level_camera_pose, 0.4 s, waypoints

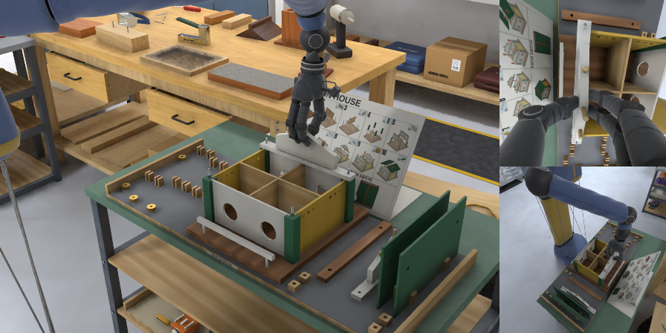R 130 731 1472, -7 99 -8, -66 -11 -74, 8, tips 0 -16 176, 15 15 177, -15 14 178. Base. Camera 968, -1 49 87, 100 3 0
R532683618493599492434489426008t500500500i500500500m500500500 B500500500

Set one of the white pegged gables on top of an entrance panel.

R532683618493599492434489426013t500498500i500502500m500503500
